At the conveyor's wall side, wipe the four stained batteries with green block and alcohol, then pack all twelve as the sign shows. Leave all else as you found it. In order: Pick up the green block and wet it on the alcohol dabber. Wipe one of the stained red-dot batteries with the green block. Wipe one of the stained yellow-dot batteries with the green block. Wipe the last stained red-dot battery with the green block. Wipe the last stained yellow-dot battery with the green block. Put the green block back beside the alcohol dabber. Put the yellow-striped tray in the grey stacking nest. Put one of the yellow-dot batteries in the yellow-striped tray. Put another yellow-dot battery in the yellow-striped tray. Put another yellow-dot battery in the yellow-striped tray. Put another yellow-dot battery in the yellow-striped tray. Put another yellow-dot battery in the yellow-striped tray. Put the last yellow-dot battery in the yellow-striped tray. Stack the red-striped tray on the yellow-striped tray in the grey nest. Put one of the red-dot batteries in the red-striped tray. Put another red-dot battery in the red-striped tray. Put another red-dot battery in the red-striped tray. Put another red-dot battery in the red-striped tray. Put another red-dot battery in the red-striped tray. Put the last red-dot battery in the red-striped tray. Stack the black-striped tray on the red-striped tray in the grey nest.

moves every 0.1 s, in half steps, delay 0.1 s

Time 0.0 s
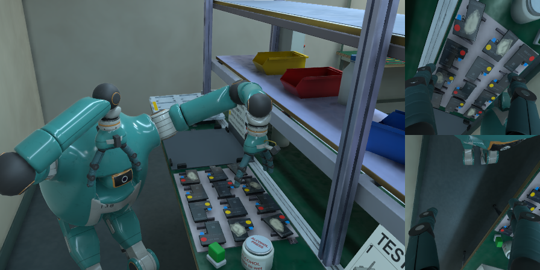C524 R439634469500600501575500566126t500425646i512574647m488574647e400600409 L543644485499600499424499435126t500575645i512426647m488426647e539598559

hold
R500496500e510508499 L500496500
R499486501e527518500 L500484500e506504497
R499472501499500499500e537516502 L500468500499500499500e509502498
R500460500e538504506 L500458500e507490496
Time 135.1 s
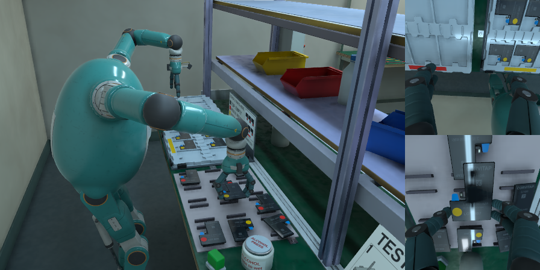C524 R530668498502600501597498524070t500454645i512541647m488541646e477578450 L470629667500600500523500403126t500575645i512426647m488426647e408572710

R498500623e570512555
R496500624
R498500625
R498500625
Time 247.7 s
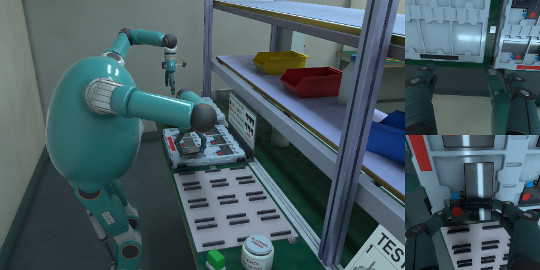C524 R491668578511599496596490524070t500454645i512542646m488541646e503604507 L463629677500600500523500403126t500576646i512426647m488426647e401573720

R507510506510498503500
R503514503505498502500
R501514502503500501500
R499510503
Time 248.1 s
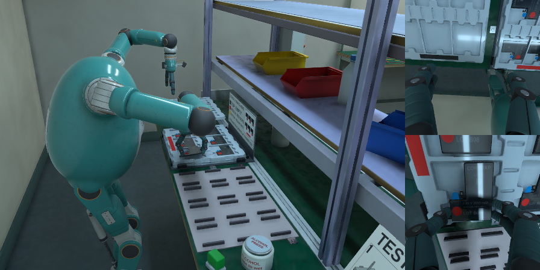C524 R492671580510599503596490525070t500454645i512542646m488541646e502606504 L463629677500600500523500403126t500576646i512426647m488426647e401573720

R499504503
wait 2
Rt500507500i500495500m500494500
Rt500502500i500498500m500498500
Rt500499500i500501500m500501500
Rt500498500i500502500m500502500
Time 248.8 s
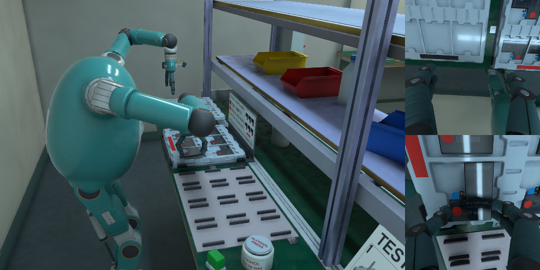C524 R492672580509600503596490525072t500453645i512542647m488542647e501607504 L463629677500600500523500403126t500576646i512426647m488426647e401573720

Rt500497500i500503500m500503500
R500502500t500495500i500504500m500504500
Rt500492500i500507500m500508500
Rt500492500
Rt500493500
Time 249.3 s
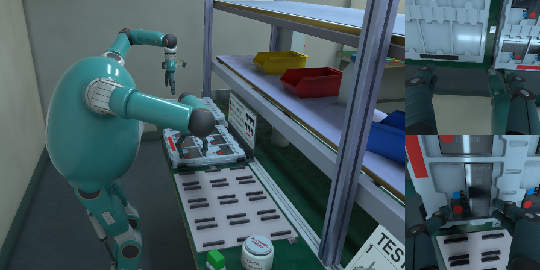C524 R492672580509600503596490525080t500450645i512547647m488546647e501607504 L463629677500600500523500403126t500576646i512426647m488426647e401573720

Rt500494500
Rt500494500
Rt500494499
R497502499t500494499
R496492500t500493499
R496480500
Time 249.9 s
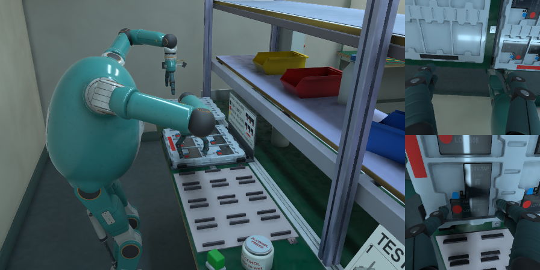C524 R492672580509600503596490525086t500447646i512551647m488551647e501607504 L463629677500600500523500403126t500576646i512426647m488426647e401573720

R496466500e504474500
R498460501
R501464502t500504500
R502474499t500507501
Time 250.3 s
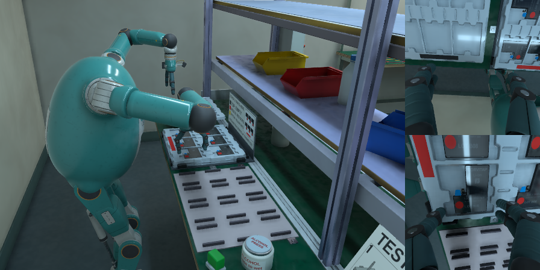C524 R492666580510599503596490525093t500441645i512551647m488551647e502603505 L463629677500600500523500403126t500576646i512426647m488426647e401573720

R500486500
R500496500
R500500500
hold
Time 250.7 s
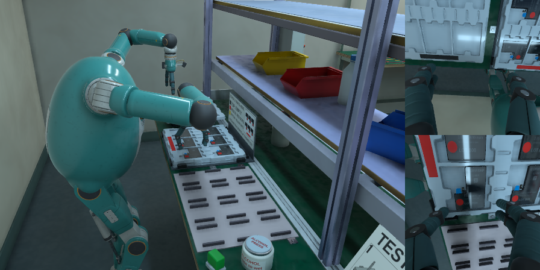C524 R492662580510599503596490525086t500447646i512551647m488551647e502601505 L463629677500600500523500403126t500576646i512426647m488426647e401573720

hold
B500503500
B500507500
B499511500
B499515499
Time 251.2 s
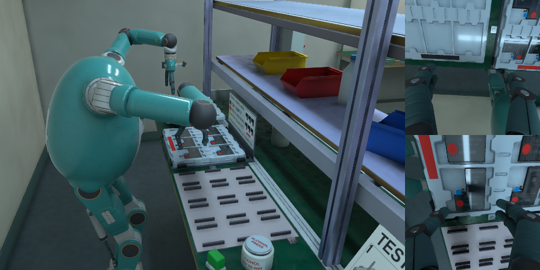C524 R492662582510599503596490525086t500448646i512551647m488551647e502601506 L462629679500600500523500403126t500576646i512426647m488426647e401573722

B499520499
B499524499
B499527500
B498530500
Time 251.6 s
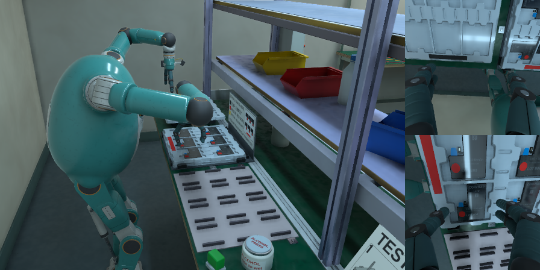C524 R489662590510599503596490525086t500448646i512551647m488551647e500601513 L460629687500600500523500403126t500576646i512426647m488426647e399573729

B498532499
B498535499
B498537499
B498538499
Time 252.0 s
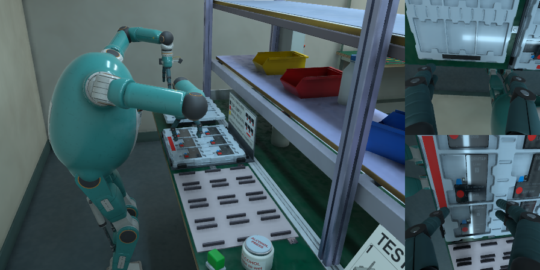C524 R485662604510599503596490524086t500448646i512551647m488551647e496601526 L456629701500600500523500403126t500576646i512426647m488426647e395573742

B498538499
B498538499
B498537499
B498536499
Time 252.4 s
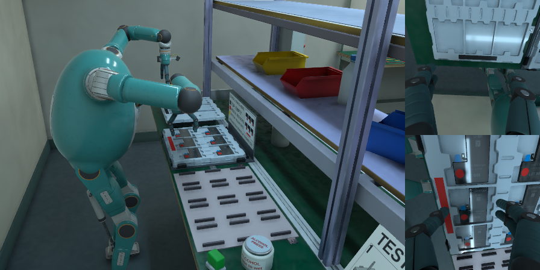C524 R480662619510599503597490524086t500448646i512551647m488551647e491601542 L452629717500600500522500403126t500576646i512426647m488426647e391573758

B498534499
B499532499
B499530499
B499527499
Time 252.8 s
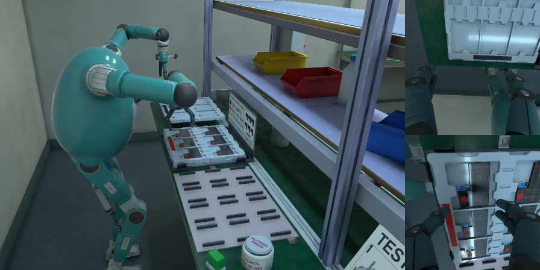C524 R476662633510599503597490524086t500448646i512551647m488551647e486601556 L448629731500600500522500402126t500576646i512426647m488426647e387573773

B499523499
B499519499
B499515500
B499510500
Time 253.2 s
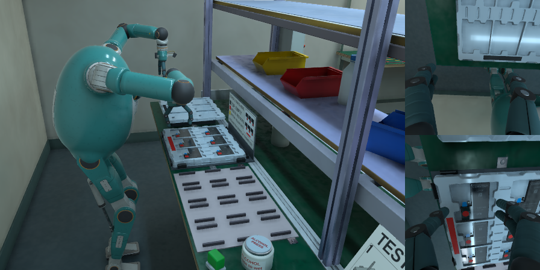C524 R474662642510599503597490524086t500448646i512551647m488551647e484601566 L446629740500600500522500402126t500576646i512426647m488426647e385573783

B499506500
hold
hold
hold
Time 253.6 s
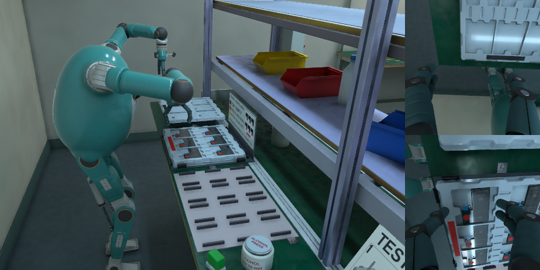C524 R473662644510599503597490524086t500448646i512551647m488551647e483601568 L445629742500600500522500402126t500576646i512426647m488426647e384573786

hold
hold
R504498500498500505500t500497500i500504500m500503500 L505500502493500499500
R510494503496500512500t500489500i500512500m500512500 L510500503487500499500
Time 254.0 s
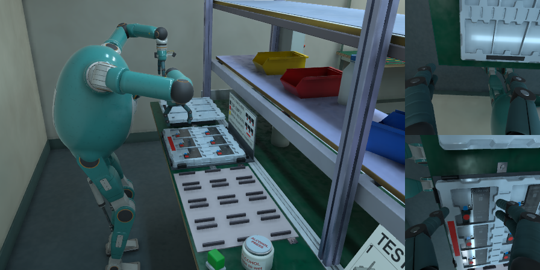C524 R473662644509600503597490524086t500447646i512551647m488551647e483601568 L445629742500600499522499402126t500576646i512426647m488426647e384573785

R516490507494500522500t500480500i500519500m500519500 L516504507479500496500
R521488509492500529500i500516501m500516501 L525512509474500493500
R524488512493504531500t500490500i500511500m500511500 L548534511481500495500
R524490516494508528500t500494499i500506499m500506499 L568560514491500499500
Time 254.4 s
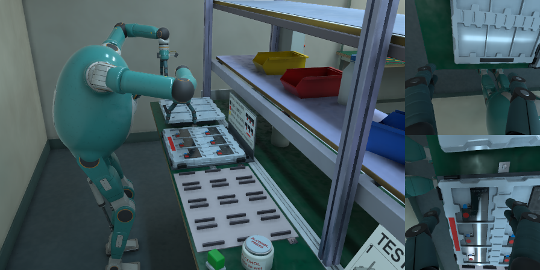C524 R476660645492600498597508523124t500429646i512570647m488570647e483600570 L450630743504599484522483404126t500576646i512426647m488426647e380573785

R523492521496518517500m500503499 L578576512
R522494528500530504500 L578580512500498500500
R519496531500536500500i500501500m500501500 L572578512
R518498534500538500500 L565570511
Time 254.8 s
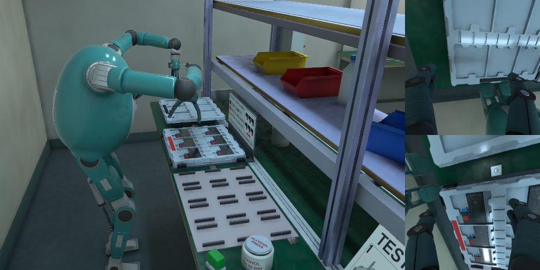C524 R481658650481598498598519507126t500424645i512573646m488573646e484601576 L466647745503598481523481404126t500576646i512426647m488426647e394583786

R519500536502538499500 L551554508
R519500536501538497500t500501500 L534536504
R518500534499536498500 L516516502
R516500535500536500500
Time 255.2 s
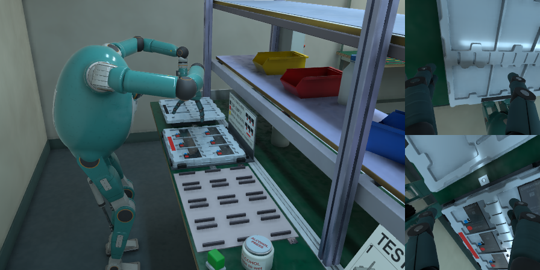C524 R485658658481598503596519479126t500425645i512574646m488574646e485601580 L476657747503598481523481404126t500576646i512426647m488426647e404592785

R516500535502536499500
R519500536502538499500
R519500536502538499500
R517500536500536500500e503494525
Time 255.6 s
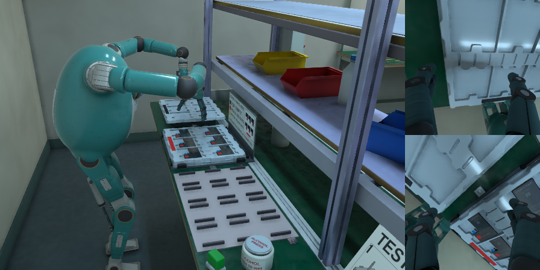C524 R488658666483598508587519454126t500425645i512574647m488574646e486602586 L476657747503598482523481404126t500576646i512426647m488426647e404592784

R516500535500536500500e501492525
R519500536501536497500
R519498536501538497500
R516500535500538500500
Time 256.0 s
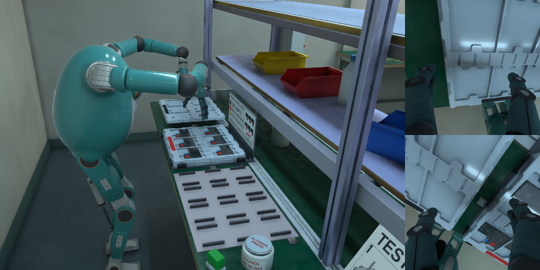C524 R492658674486598513571519432126t500425645i512574647m488574646e486601591 L476657747504598482523481404126t500576646i512426647m488426647e404592784

R518500534500536500500
R517500536502536499500 L500500500
R517500536502536499500
R516500535500536500500
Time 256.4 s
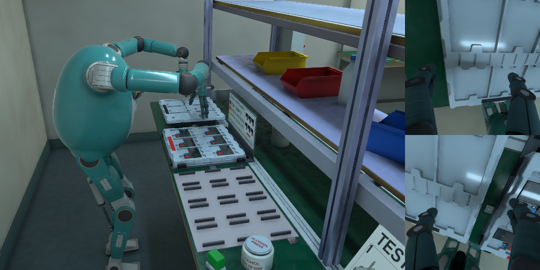C524 R496658681490598516550519415126t500425645i512574647m488574646e486601597 L476657747503598482523481404126t500576646i512426647m488426647e404592784

R517500532500536500500
R514500531501532497500
R511498523501524497500
R508498514500516500500
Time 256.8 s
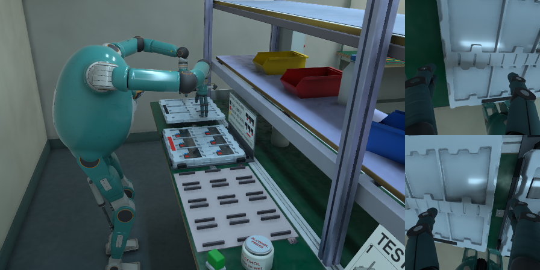C524 R499658688494598518528519406126t500425645i512574647m488574646e485601603 L476657747503598482523481404126t500576646i512426647m488426647e404592784

R503500507
hold
hold
hold
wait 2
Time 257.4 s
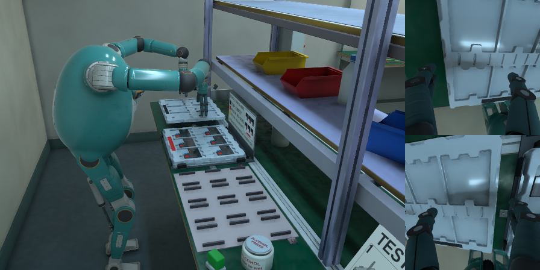C524 R500658690495598518523519405126t500425645i512574647m488574646e485601605 L476657747503598482523481404126t500576646i512426647m488426647e404592784

R491512504 L500512500499500498500
R483524505501500502500 L497526499
R481530506 L497532499
R487528505 L500530500499498498500e500504500
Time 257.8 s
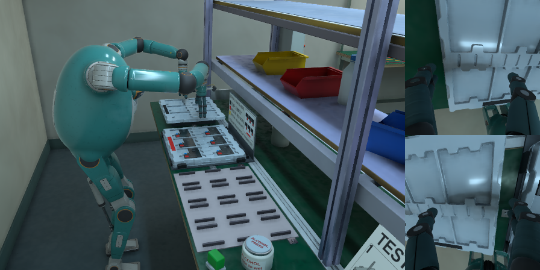C524 R497662690494598519523519405126t500425645i512574647m488574646e485603606 L476661747504598481523481405126t500576646i512426647m488426647e404593785

R493528503 L500530500
R498528501 L500528500
R500526500e500508500 L500526500
R500522500e500504500 L500522500
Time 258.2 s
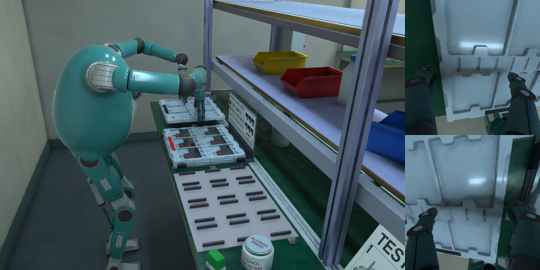C524 R496668691494598519523520405126t500425645i512574647m488574646e484606606 L476667747505598481523480405126t500576646i512426647m488426647e404595785

R500514500 L500512500
R500504500500498500500
hold
L500502500
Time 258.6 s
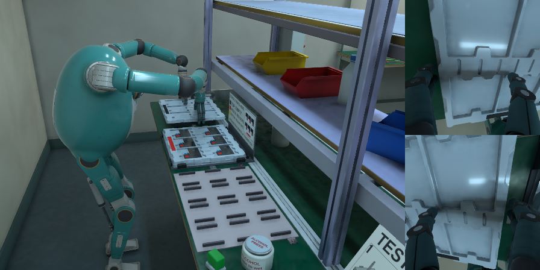C524 R496670691494598519523520405126t500425645i512574647m488574646e484607606 L476669747505598481523480405126t500576646i512426647m488426647e404596784

hold
hold
hold
R498500512 L502500488
R497498520 L505500481
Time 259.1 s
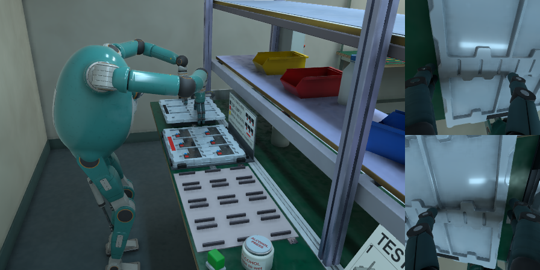C524 R496670691494598519524520405126t500425645i512574647m488574646e484607606 L476669747505598481523480405126t500576646i512426647m488426647e404596784

R498498516 L505500485
R497498508502500499500
L502498495498502501500i500503501m500503501
Ri500496502m500496502 Li500504501m500504501
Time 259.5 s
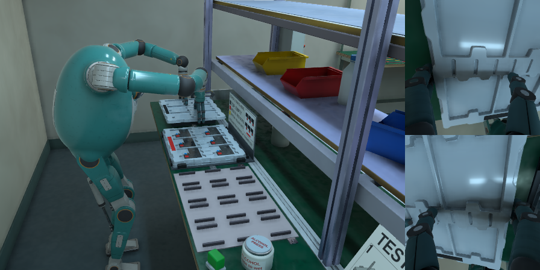C524 R496670693494598518523519405126t500425645i512577645m488577645e483607609 L476669745505598481524481405126t500576646i512423646m488423645e405597784

Ri500495502m500495502 Li500505502m500505502
L501500497i500506502m500506502
Ri500493503m500493503 L501498497
R498490505i500493503m500493503 L500490496i500507503m500507503
R496480506i500493503m500493503 L501480493
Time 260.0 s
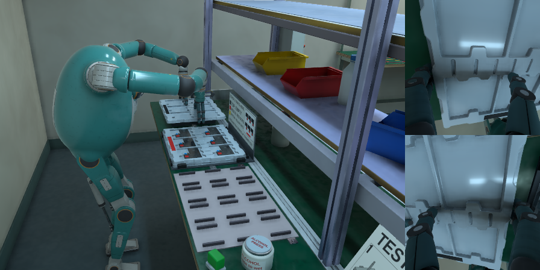C524 R496670693494598519523519405126t500425645i512577645m488577645e483607608 L476669745504598481523480405126t500576645i512424645m488424645e406597784

R494470502i500492503m500492503 L499472487i500507503m500507503
R489470494 L497470482i500508503
R481480473503502501500i500491503m500491503 L490478463499502498500i500509503m500508503
R473492455 L483490442m500509504
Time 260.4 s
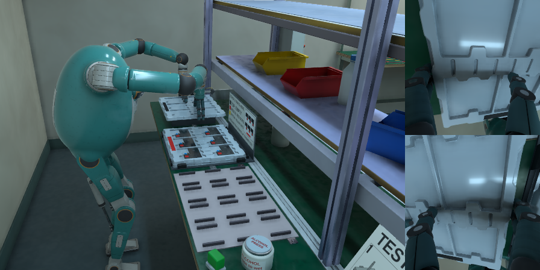C524 R495665692495598518523519405126t500425645i512576646m488576646e484605607 L476665743504598481523481405126t500576646i512423645m488423645e405595784

R474498439501502502500i500491503m500491503 L486496426i500510504
R483498429m500491504 L495498416497502499500m500510504
R496498420i500490504e501494416 L508500406i500510504m500511504
R510498412m500490504e497490411 L519500398i500511504
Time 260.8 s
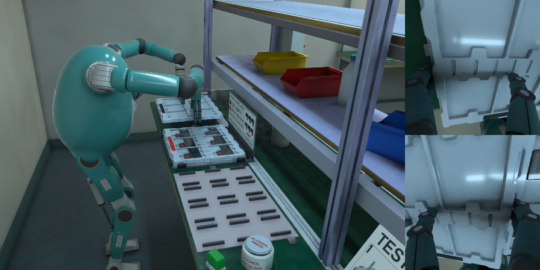C524 R491664679495598518522519404126t500425645i512576646m488576646e485605593 L473663731505598481522481404126t500576646i512424646m488423646e408595783

R518498409 L527498395m500511504
R518498409i500489504m500489504 L527498395i500511504m500511504e578516454
R518498409m500489504 L526498393i500511504m500512504
R518498409i500489504m500488504 L526496393
